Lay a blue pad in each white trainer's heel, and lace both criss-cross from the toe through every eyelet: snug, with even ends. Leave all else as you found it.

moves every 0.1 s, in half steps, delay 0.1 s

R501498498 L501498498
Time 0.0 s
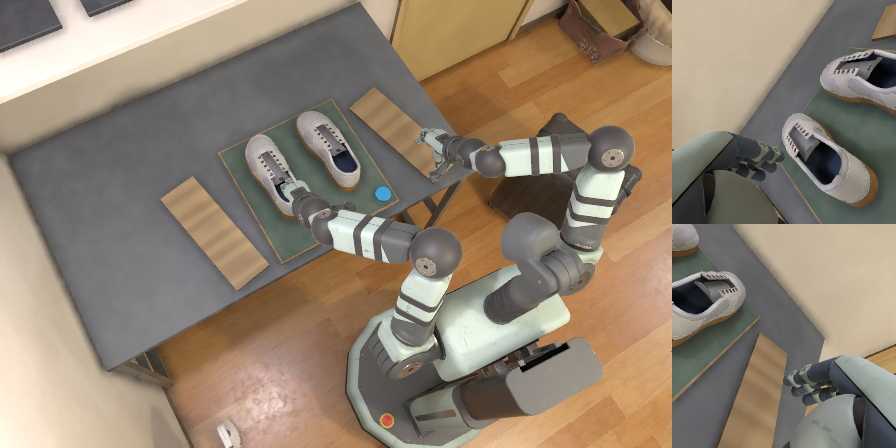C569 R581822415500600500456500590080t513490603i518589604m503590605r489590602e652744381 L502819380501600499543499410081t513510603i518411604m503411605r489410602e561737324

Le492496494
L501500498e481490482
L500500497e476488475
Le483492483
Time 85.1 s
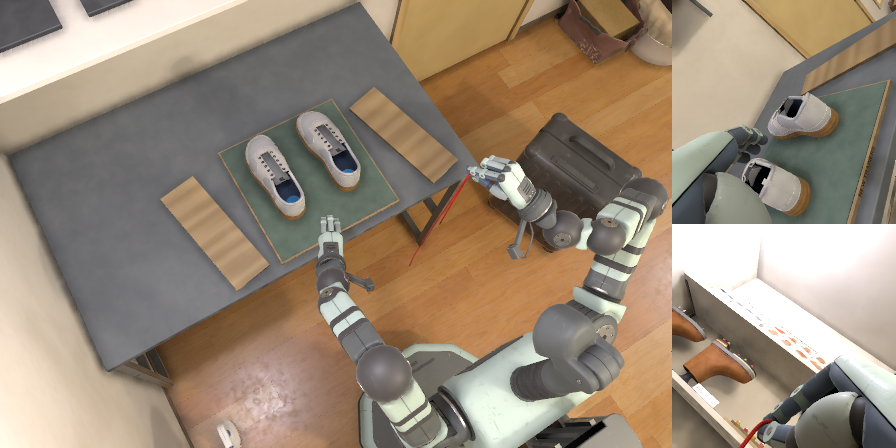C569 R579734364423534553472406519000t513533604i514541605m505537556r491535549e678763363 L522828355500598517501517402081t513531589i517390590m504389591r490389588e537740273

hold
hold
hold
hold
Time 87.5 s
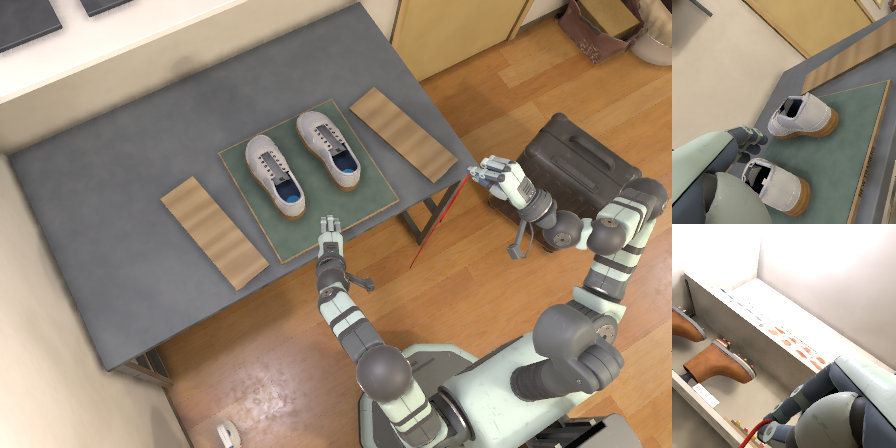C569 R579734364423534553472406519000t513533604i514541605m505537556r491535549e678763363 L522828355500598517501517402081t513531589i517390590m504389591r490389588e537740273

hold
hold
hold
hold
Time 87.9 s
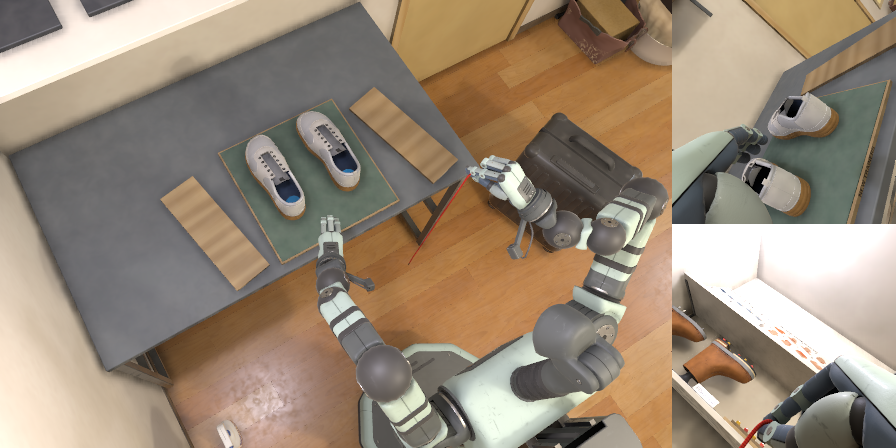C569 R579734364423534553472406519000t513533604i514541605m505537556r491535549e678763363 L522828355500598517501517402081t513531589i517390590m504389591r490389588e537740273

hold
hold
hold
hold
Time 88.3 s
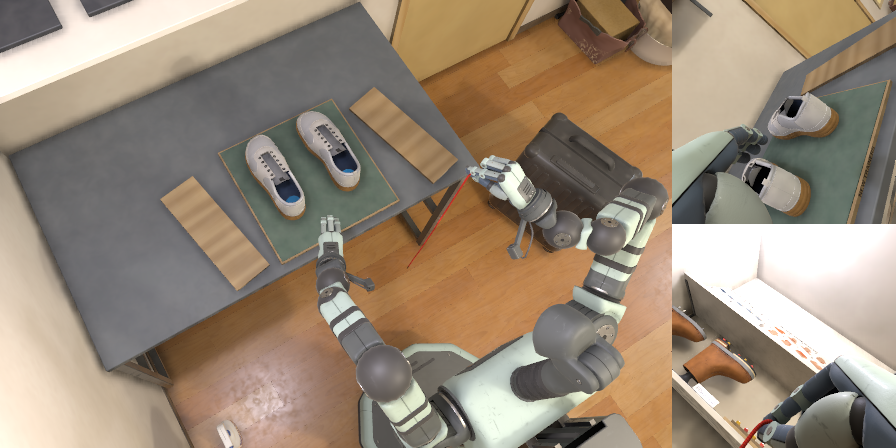C569 R579734364423534553472406519000t513533604i514541605m505537556r491535549e678763363 L522828355500598517501517402081t513531589i517390590m504389591r490389588e537740273

hold
hold
hold
hold
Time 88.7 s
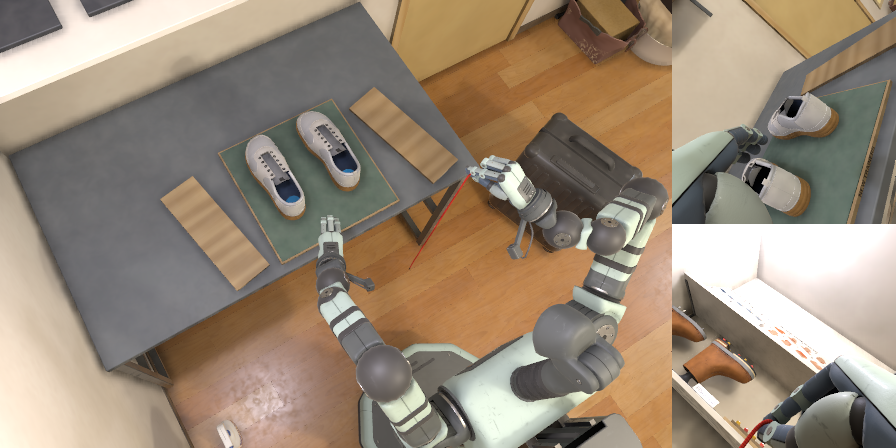C569 R579734364423534553472406519000t513533604i514541605m505537556r491535549e678763363 L522828355500598517501517402081t513531589i517390590m504389591r490389588e537740273

hold
hold
R503494497 L500494497
R503482497e499486502 L500482497e500484503
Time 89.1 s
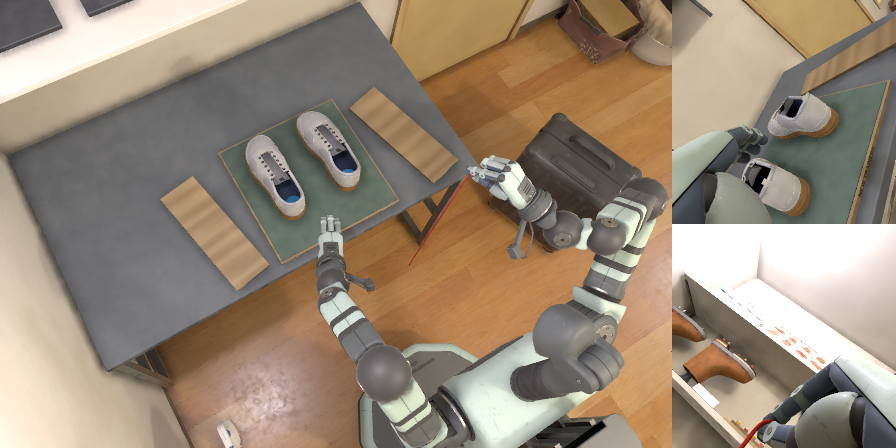C569 R579734364423535553472406519000t513533604i514541605m505537556r491535549e678763363 L522828355500598517501517402081t513531589i517390590m504389591r490389588e537740273

R501468496e499470502 L501468498e499468504
R500462497e499462502 L503462497e499462504
R500472497e500474503 L503472497e497472503
hold
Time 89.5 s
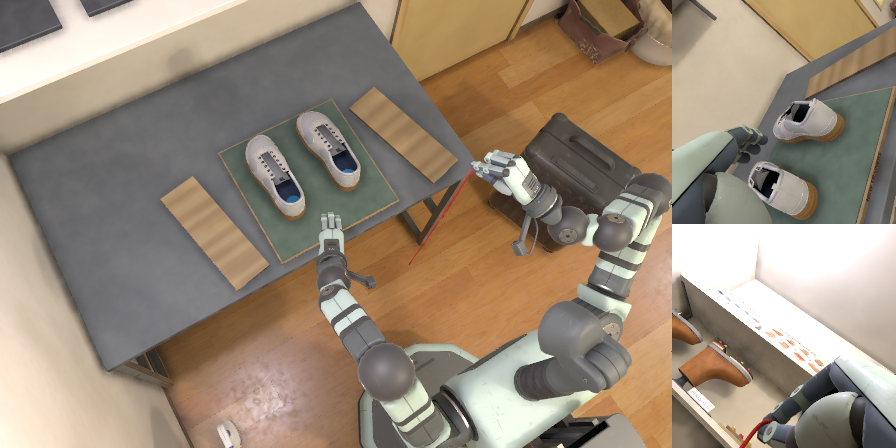C569 R579728363423534553472406519000t513533604i514541605m505537556r491535549e678758363 L522822355500598517501517402081t513531589i517390590m504389591r490389588e537734273

hold
hold
hold
hold
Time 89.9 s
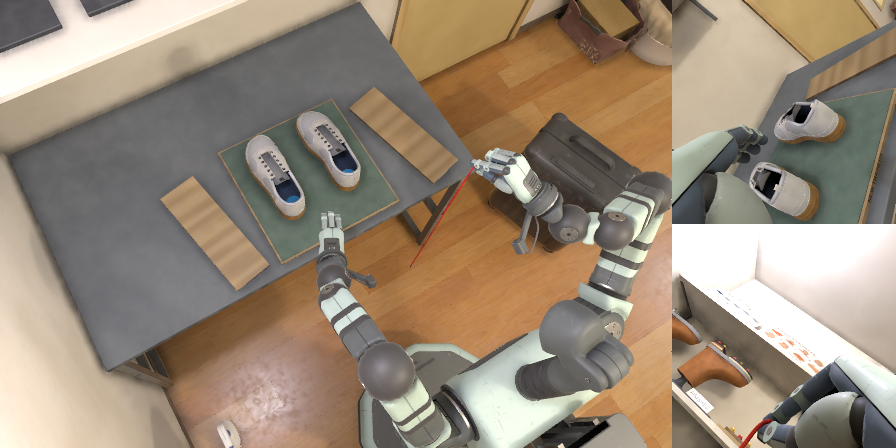C569 R579728364423535553472406520000t513533604i514541605m505537556r491535549e678757363 L522822355500598517501517402081t513531589i517390590m504389591r490389588e537733273

hold
hold
hold
B501500500
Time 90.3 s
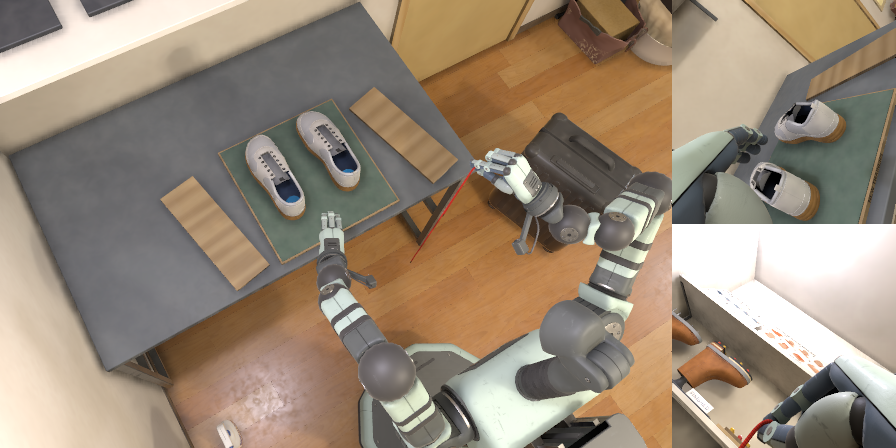C569 R579727364423534553472406519000t513533604i514541605m505537556r491535549e678757363 L522822355500598517501517402081t513531589i517390590m504389591r490389588e537733273

B507499500
B516498500
B527498501
B537497501
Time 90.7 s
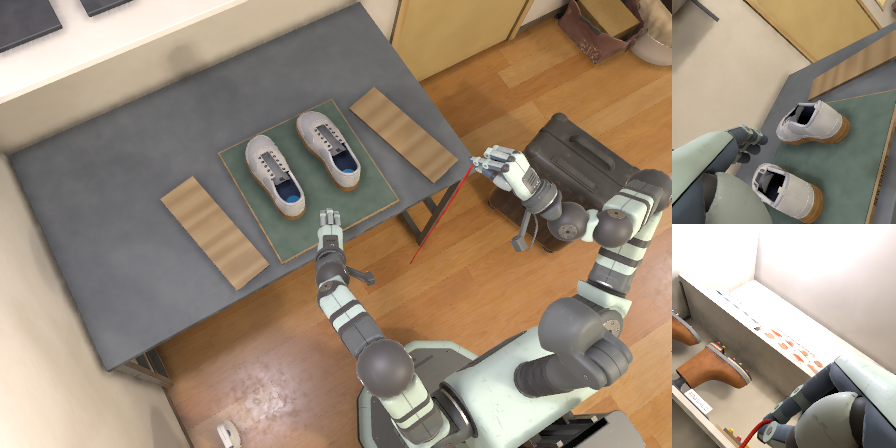C569 R578727366422534553472406519000t513533604i514541605m505537556r491535549e676757366 L521821358500598518501518402081t513531589i517390590m504389591r490389588e536733276

B546496501
R497500503 B550495501
B554495501
B556494501
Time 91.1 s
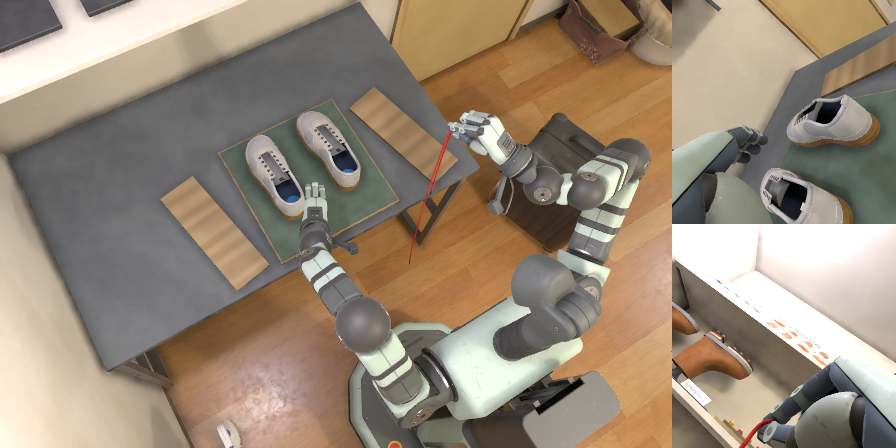C569 R568728385422535553471406520000t513533604i514541605m505537556r491535549e668757382 L511822376500598517502517402081t513531589i517390590m504389591r490389588e528733292

B556494502
B553495502
B549496501
B542496501
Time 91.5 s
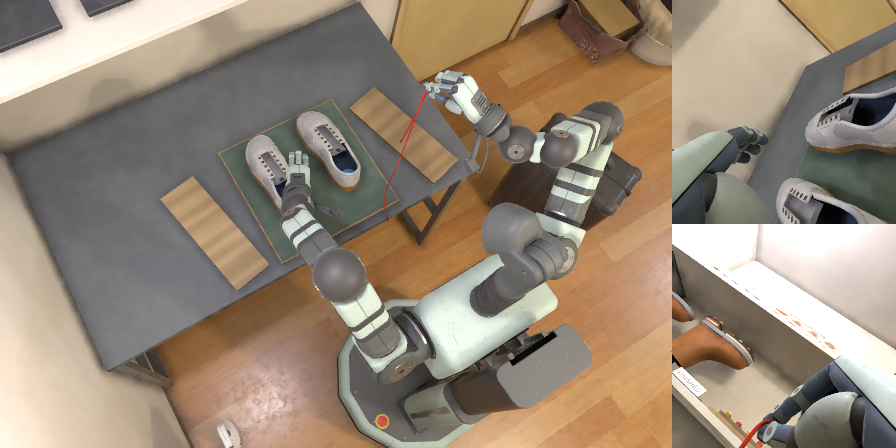C569 R558727406422535552471406519000t513533604i514541605m505537556r491535549e658757403 L501822397500598517502517402081t513531589i517390590m504389591r490389588e518733312

B534497501
B525497501
B515499500
hold
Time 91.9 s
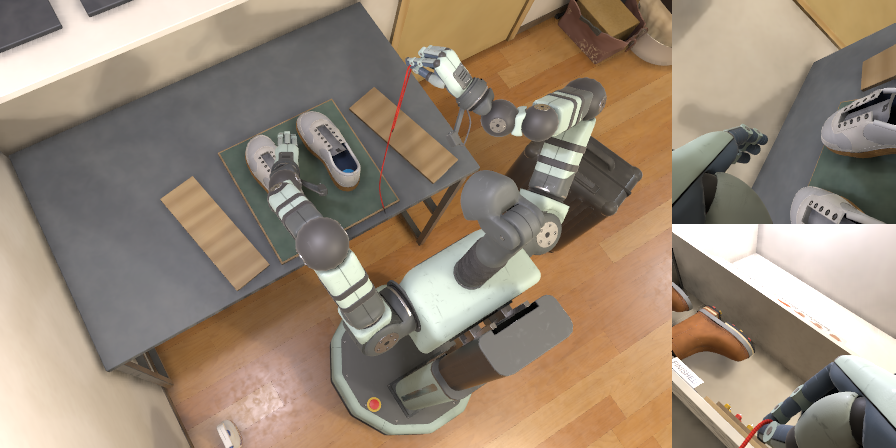C569 R552728417422535552471406519000t513533604i514541605m505537556r491535549e651756417 L495822408500599517502517402081t513531589i517390590m504389591r490389588e512732325

hold
hold
hold
hold
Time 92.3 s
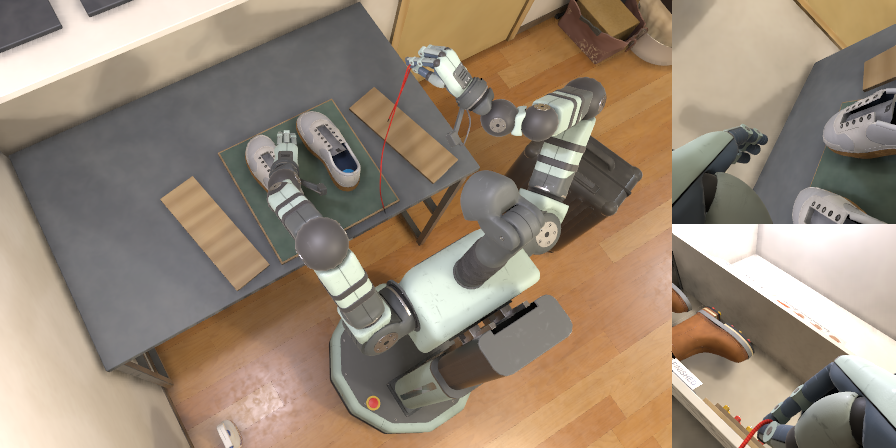C569 R552727416422534552471406519000t513533604i514541605m505537556r491535549e651756418 L495821408500598518502518402081t513531589i517390590m504389591r490389588e511732326

R499500502
hold
R502498494
hold
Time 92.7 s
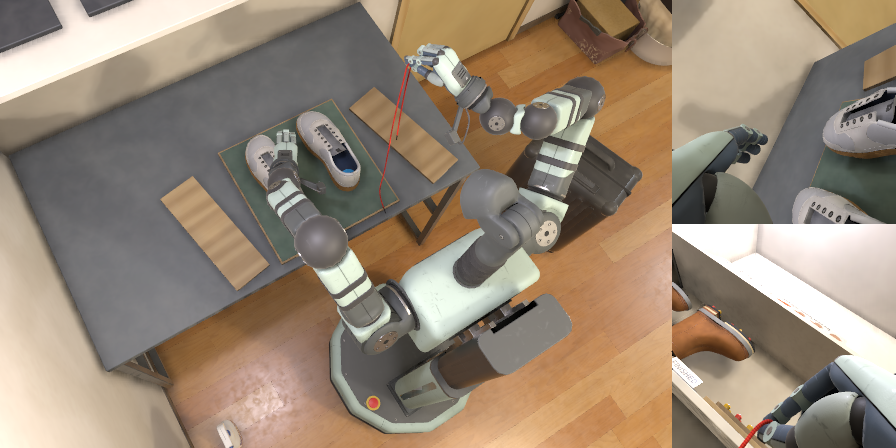C569 R552727417422535552471406519000t513533604i514541605m505537556r491535549e650756418 L495822409500598517502517402081t513531589i517390590m504389591r490389588e511733326

hold
hold
hold
hold
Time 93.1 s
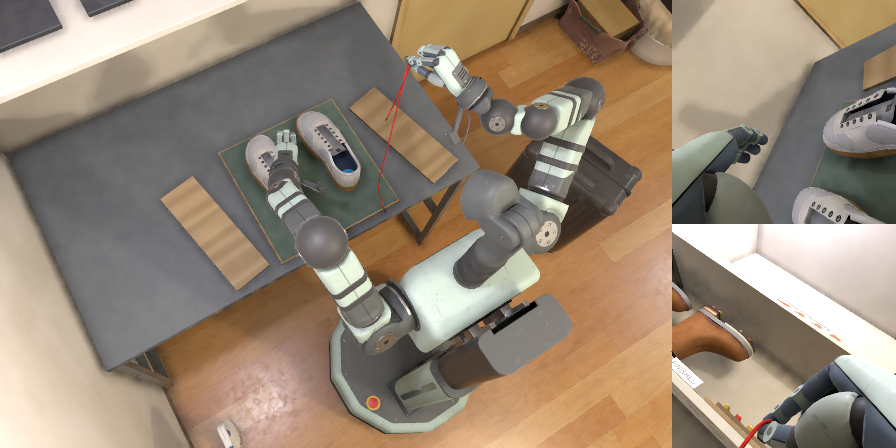C569 R552727417422534552471406519000t513533604i514541605m505537556r491535549e651756418 L495822409500598517502517402081t513531589i517390590m504389591r490389588e511733326

hold
hold
hold
hold
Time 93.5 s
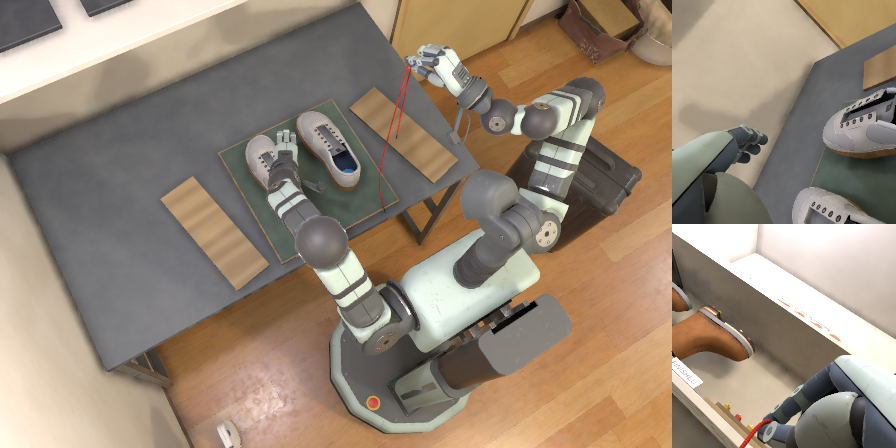C569 R552727417422534552471406519000t513533604i514541605m505537556r491535549e651756418 L495822409500598517502517402081t513531589i517390590m504389591r490389588e511733326

hold
hold
hold
hold
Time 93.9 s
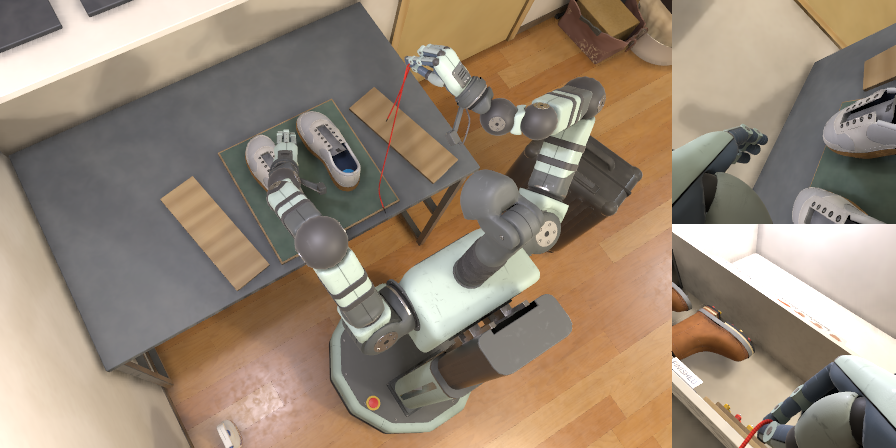C569 R552727417422534552471406519000t513533604i514541605m505537556r491535549e651756418 L495822409500598517502517402081t513531589i517390590m504389591r490389588e511733326

hold
hold
hold
hold
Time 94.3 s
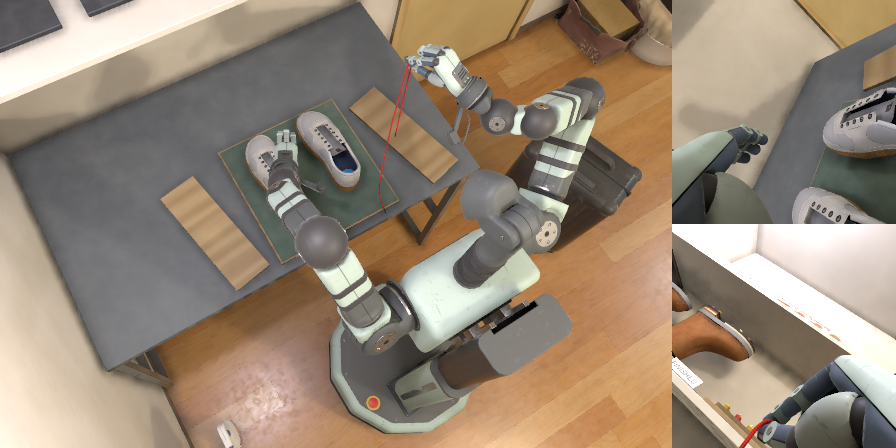C569 R552727417422534552471406519000t513533604i514541605m505537556r491535549e651756418 L495822409500598517502517402081t513531589i517390590m504389591r490389588e511733326

hold
hold
hold
hold
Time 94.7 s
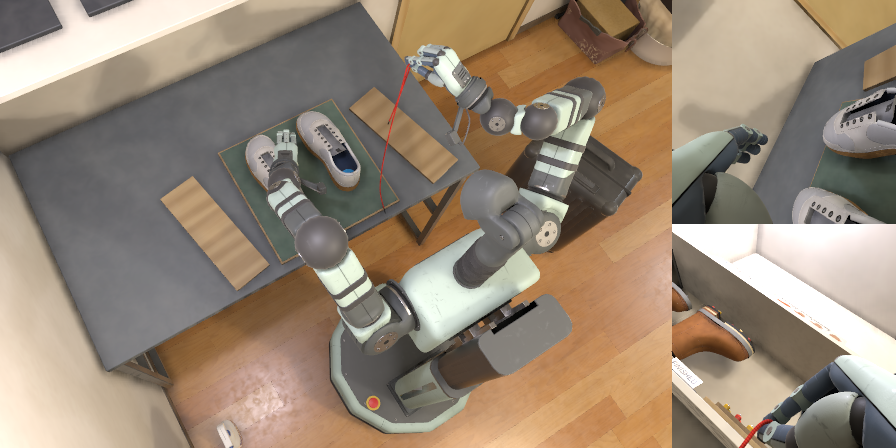C569 R552727417422534552471406519000t513533604i514541605m505537556r491535549e651756418 L495822409500598517502517402081t513531589i517390590m504389591r490389588e511733326

hold
R509510502500500497500
R519526508497500495500
R534546518492500491500
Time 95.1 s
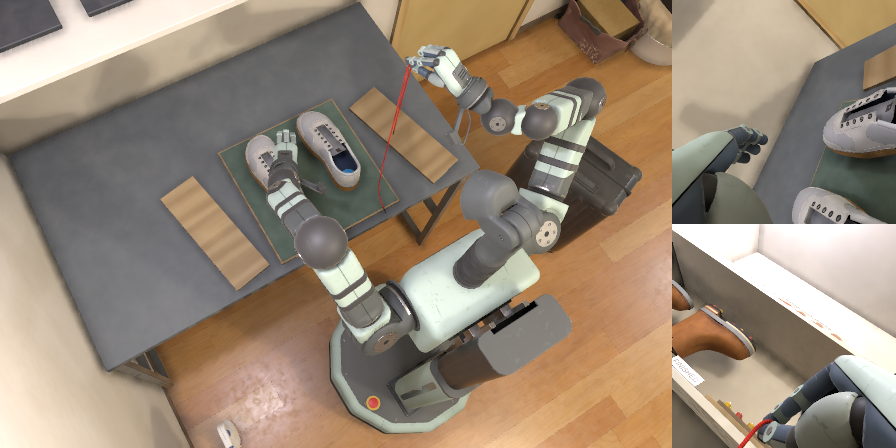C569 R553729418422536552470407519000t513533604i514541605m505537556r491535549e651757418 L495822409500598517502517402081t513531589i517390590m504389591r490389588e511733326

R546562525490500487500
R554574532490500484500
R556576533488500483500
R554576532488500483500
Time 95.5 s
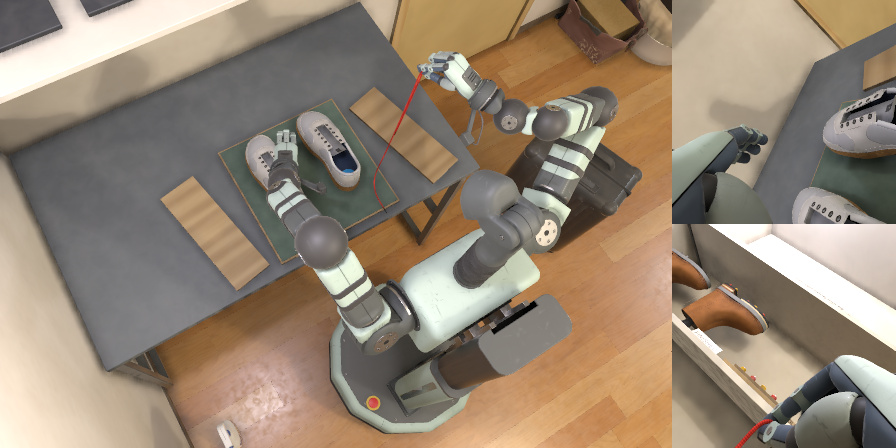C569 R562743424426546549462411526000t513533604i514541605m505537556r491535549e662765418 L495822409500598517502517402081t513531589i517390590m504389591r490389588e511733326

R553576531488500483500
R553578531488500483500
R554578532488500483500
R553578533488500483500
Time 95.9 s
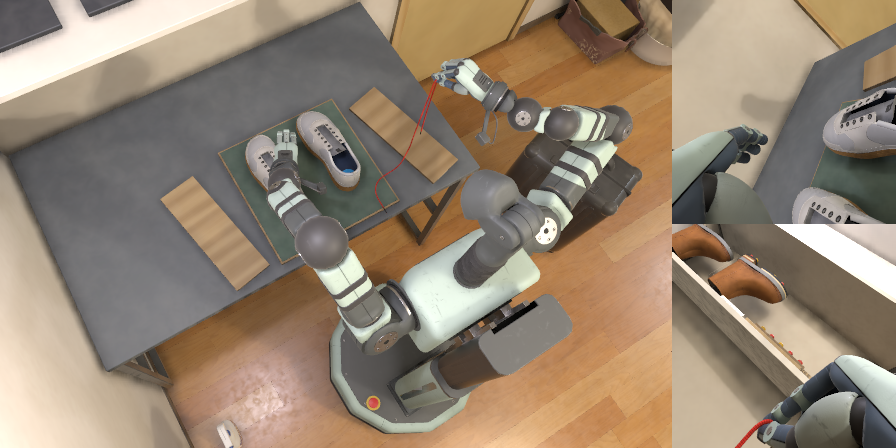C569 R574759430433559545451419533000t513533604i514541605m505537556r491535549e676777414 L495822409500598517502517402081t513531589i517390590m504389591r490389588e511733326

R553578533488500483500
R551576532488500483500
R553578531490498481500
R553576531488498483500
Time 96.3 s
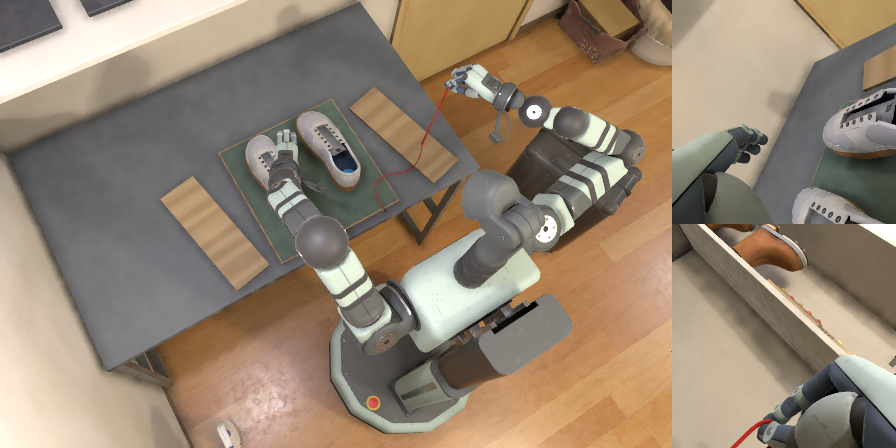C569 R585776438441570540442429539000t513533604i514541605m505537556r491535549e688788406 L495822409500598517502517402081t513531589i517390590m504389591r490389588e511733326

R551578532488500483500
R542580534490502484500
R528582539491504485500
R501582543492510488500
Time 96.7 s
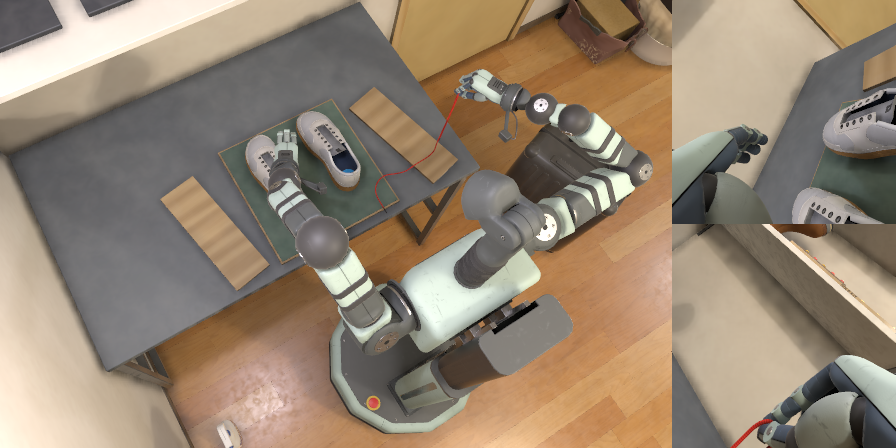C569 R595793445450579534434439545000t513533604i514541605m505537556r491535549e695795396 L495822409500598517502517402081t513531589i517390590m504389591r490389588e511733326

R474580544493514489500
R454578543495516493500
R446576543497516495500
R444574542497518495500
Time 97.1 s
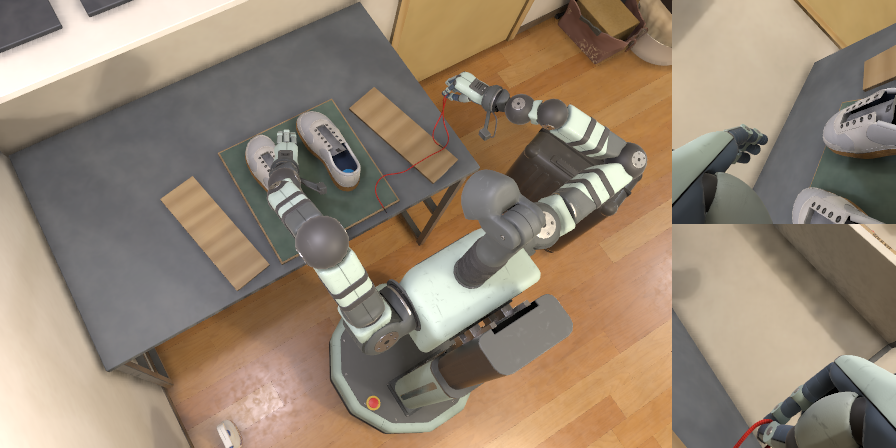C569 R590810454458584534435446554000t513533604i514541605m505537556r491535549e692795401 L495822409500598517502517402081t513531589i517390590m504389591r490389588e511733327

R444572542498518496500e446504562
R444570542498516496500e441514562
R443570544500516497500
R443564547500514500500
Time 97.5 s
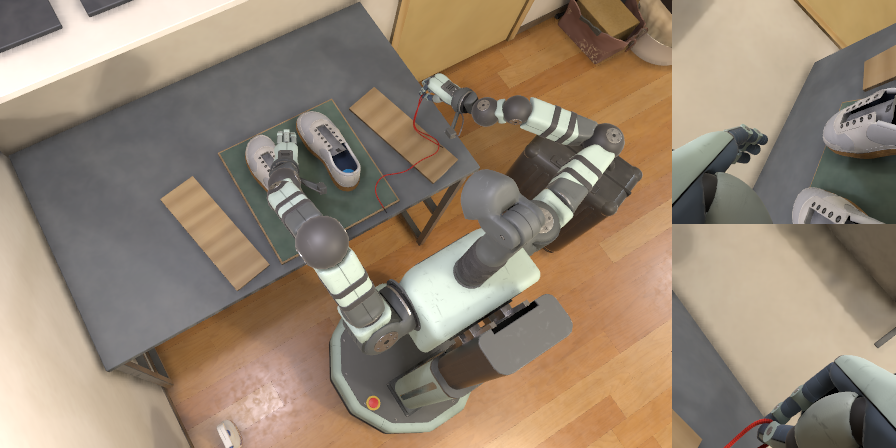C569 R579826464465586537441449562000t513533604i514541605m505537556r491535549e681795413 L495822409500598517502517402081t513531589i517390590m504389591r490389588e511733326

R442562548502512501500
R441560550504512501500
R440560551506510502500
R440560554505510504500
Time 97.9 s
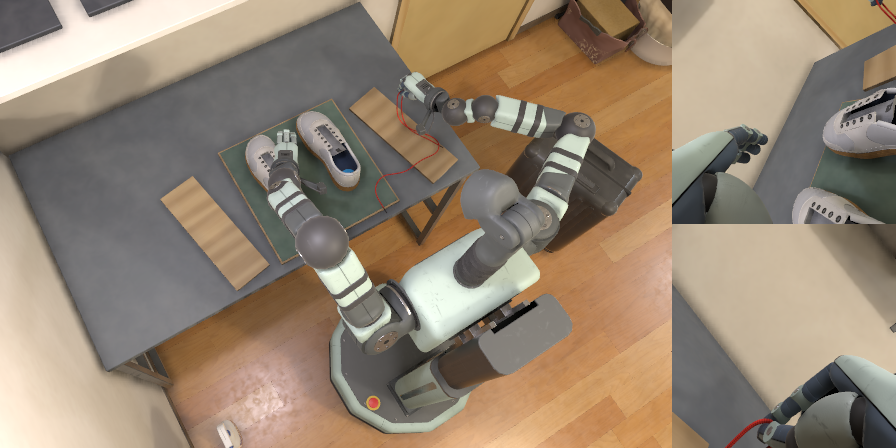C569 R567839475468586541447448567000t513533604i514541605m505537556r491535549e668800423 L495822409500598517502517402081t513531589i517390590m504389591r490389588e511733326

R440558554505510504500e423540527
R440556554505510504500e417544522
R438558553505510504500
R440556554506510502500
